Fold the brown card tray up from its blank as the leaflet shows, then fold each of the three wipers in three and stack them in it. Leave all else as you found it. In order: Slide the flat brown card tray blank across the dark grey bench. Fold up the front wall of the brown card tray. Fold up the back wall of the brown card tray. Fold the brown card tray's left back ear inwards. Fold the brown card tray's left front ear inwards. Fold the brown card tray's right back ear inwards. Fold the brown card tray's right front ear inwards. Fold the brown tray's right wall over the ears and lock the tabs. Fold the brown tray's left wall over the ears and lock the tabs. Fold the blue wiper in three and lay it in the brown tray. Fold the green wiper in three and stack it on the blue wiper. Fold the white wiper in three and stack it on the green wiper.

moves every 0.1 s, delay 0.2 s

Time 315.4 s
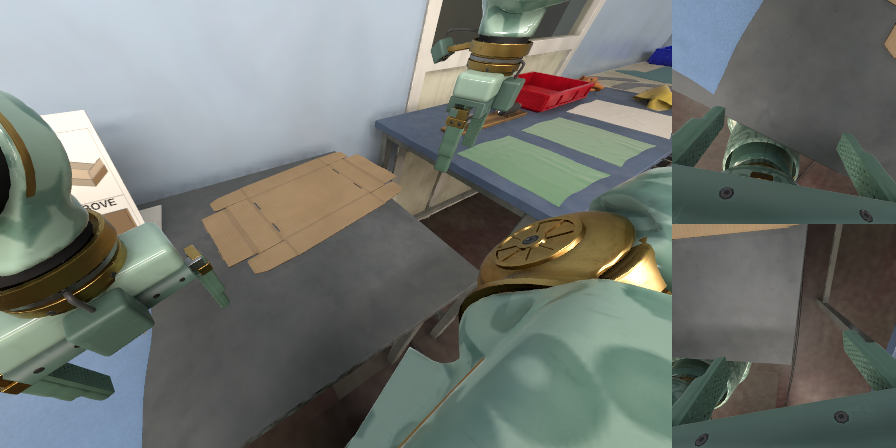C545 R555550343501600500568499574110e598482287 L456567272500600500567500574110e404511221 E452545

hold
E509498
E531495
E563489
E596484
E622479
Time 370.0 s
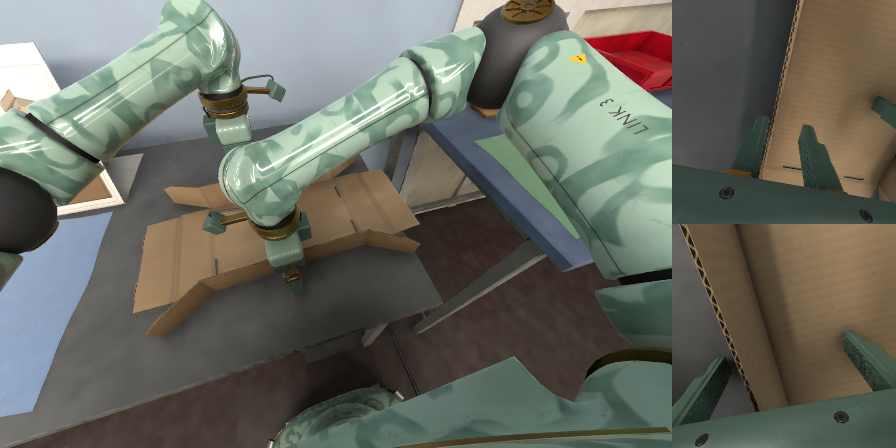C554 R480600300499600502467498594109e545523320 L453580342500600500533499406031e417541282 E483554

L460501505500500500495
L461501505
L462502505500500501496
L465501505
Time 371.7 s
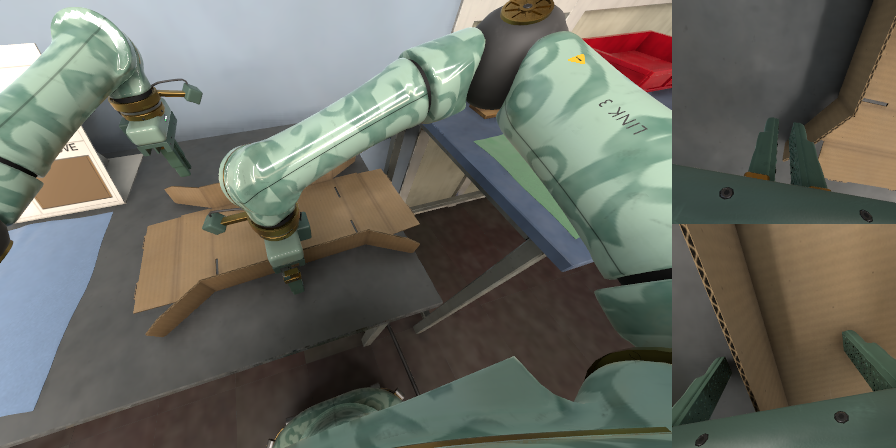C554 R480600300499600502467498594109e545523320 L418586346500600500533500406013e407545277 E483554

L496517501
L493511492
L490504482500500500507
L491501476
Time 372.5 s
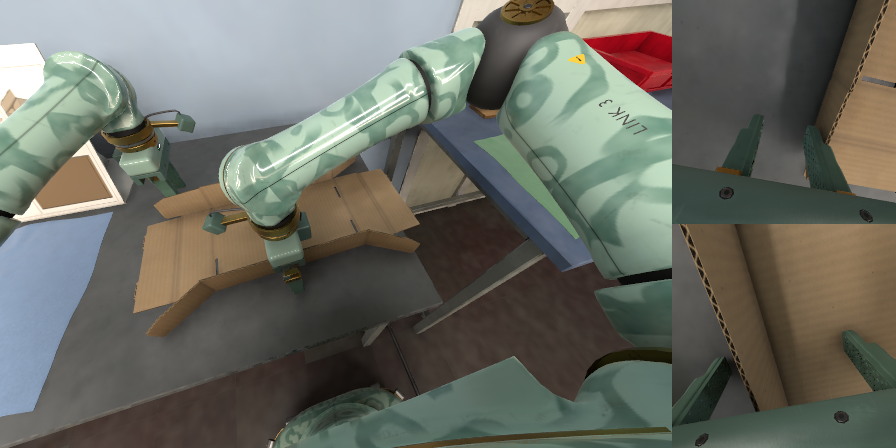C554 R480600300499600502467498594109e545523320 L414592335500600500533500406039e395551267 E483554

L511501491499500499519
L516501494
L520501496500500500507
L524501499
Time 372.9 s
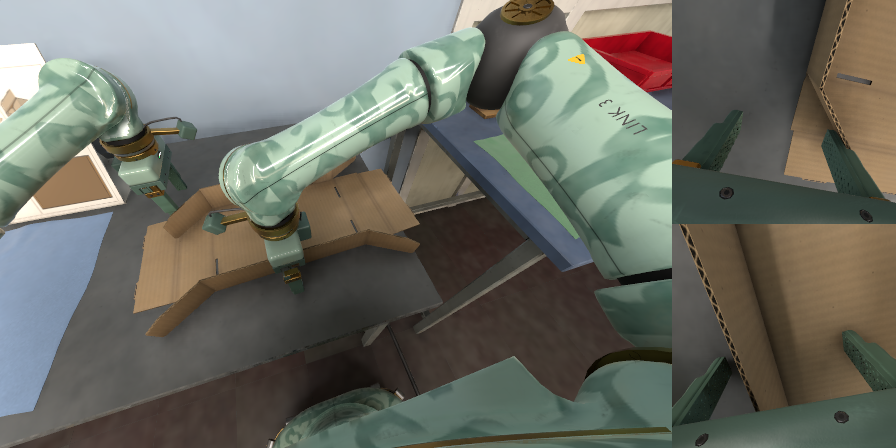C554 R480600300499600502467498594109e545523320 L418592331500600500533500406078e393552265 E483554

L525500501500500500497
L524501504
L523501505500500500486
L521501505
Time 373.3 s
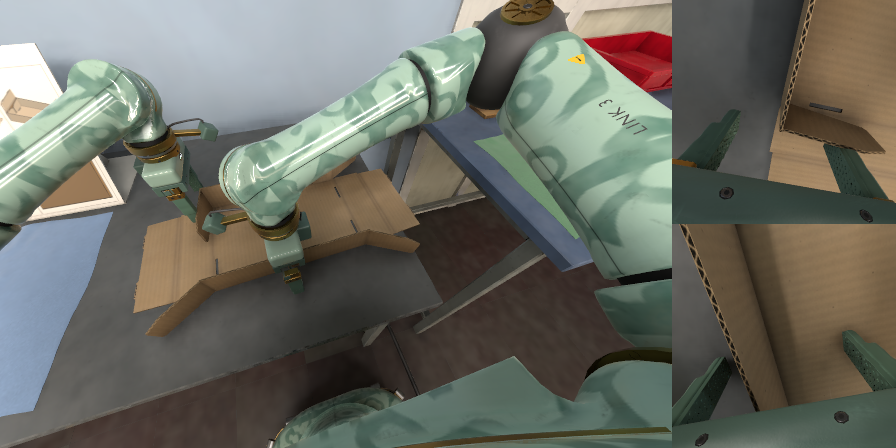C554 R480600300499600502467498594109e545523320 L429592331500600500533500406082e396551268 E483554

L520501505500500499482
L518500505
L516501506500500500484
L513501507
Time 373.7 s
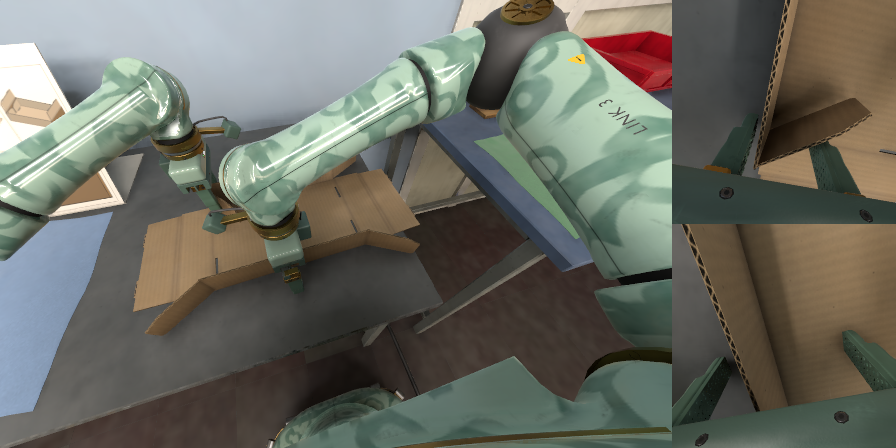C554 R480600300499600502467498594109e545523320 L438592332500600500533500406050e401551272 E483554

L511500507500500500484
L508500508
L507500507
L503501505
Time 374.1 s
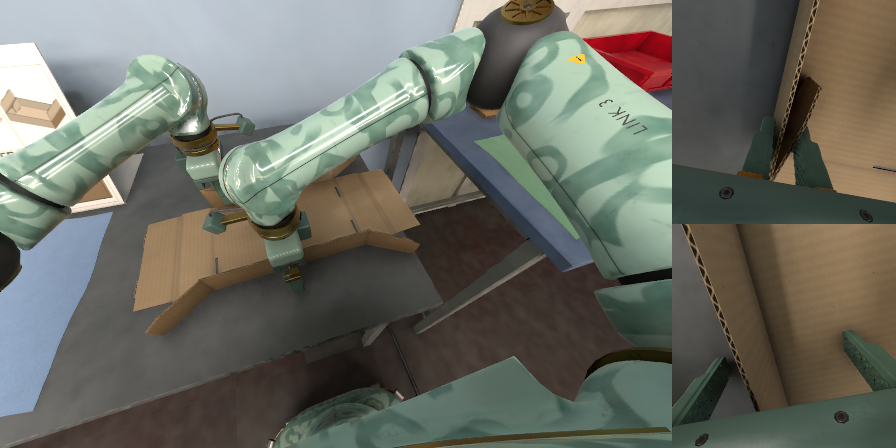C554 R480600300499600502467498594109e546523320 L443592336499600500533500406019e406550275 E483554

hold
L499501501500500500497
L499500501500500500509
hold
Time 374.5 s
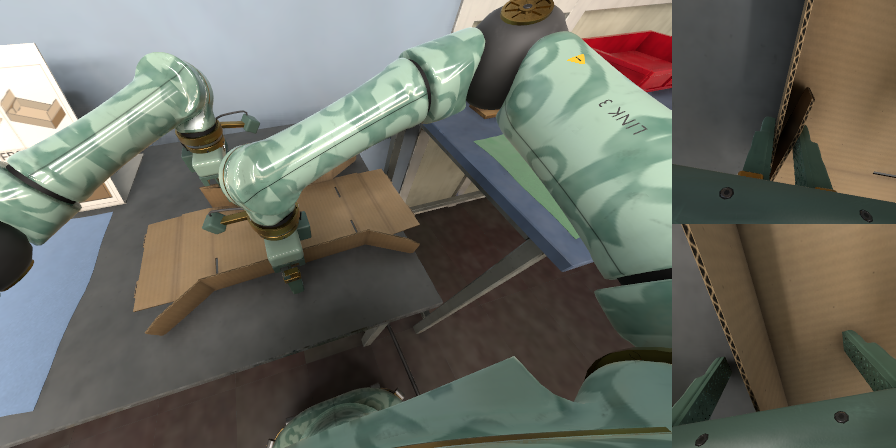C554 R480600300499600502467498594109e545523320 L444592337500600500533500406016e407550276 E483554

hold
L500501500
hold
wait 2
L496501497500500500527
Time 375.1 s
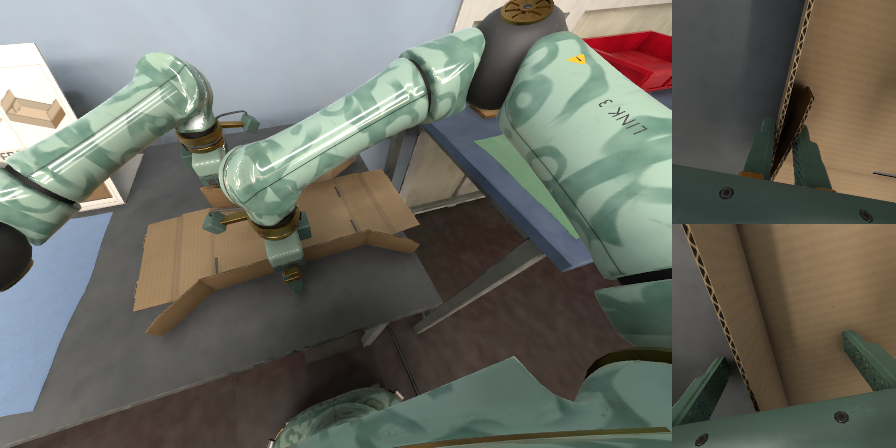C554 R480600300499600502467498594109e545523320 L444592337500600500533500406018e407550276 E483554

L492500493500500500540
L487495492500500499527
L484489492500500499512e486497492
L484482492
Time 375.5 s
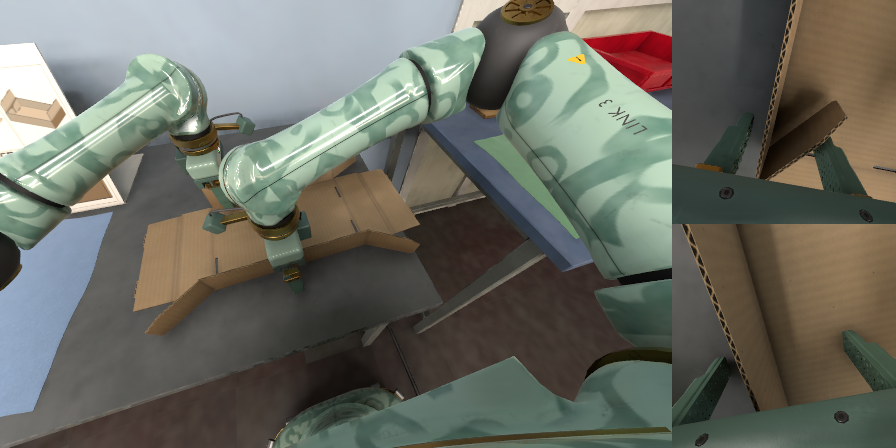C554 R480600300499600502467498594109e545523320 L440591334500600500533500406065e403550273 E483554

L486478492499500500495
L490477493
L494481495
L497489498
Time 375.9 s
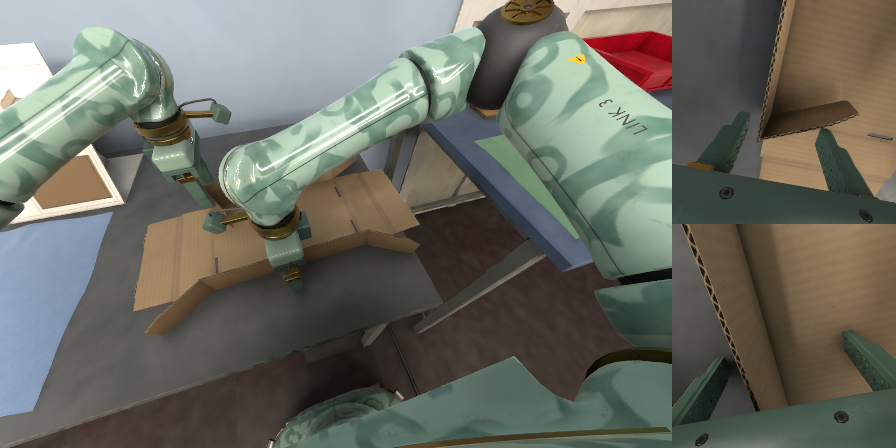C554 R480600300499600502467498594109e545523320 L434582330500600500533500406065e398544270 E483554

hold
hold
hold
hold
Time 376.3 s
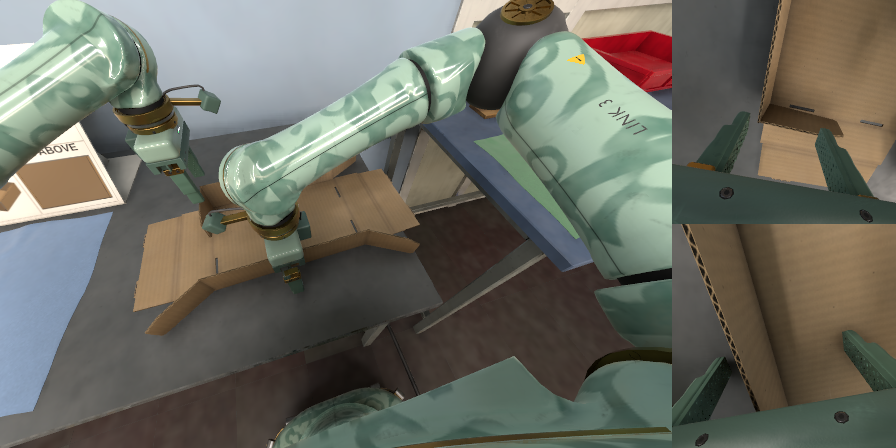C554 R480600300499600502467498594109e545523320 L434579329500600500533500406065e397542270 E483554

hold
L499500492499500500496
L498499482498500499490
L497499476498500498500
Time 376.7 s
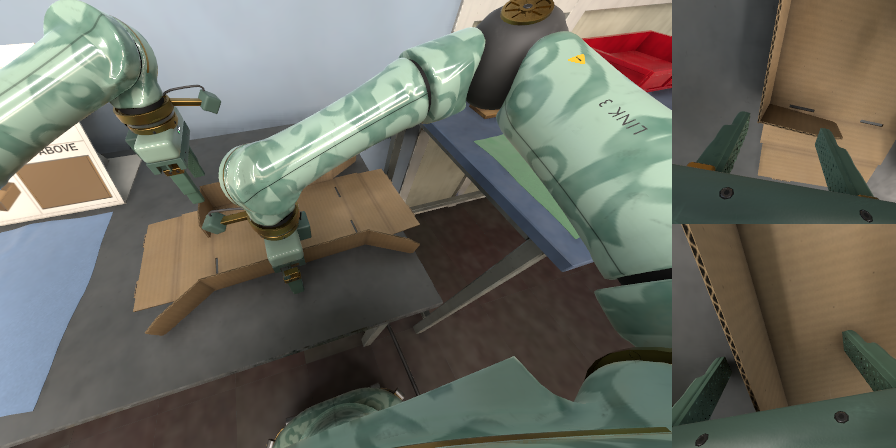C554 R480600300499600502467498594109e545523320 L434579328500600499533499406063e396542269 E483554

L498498473497500497494
L498498470496500497500
L497498467496500497492
L496497464496500496500e481500478
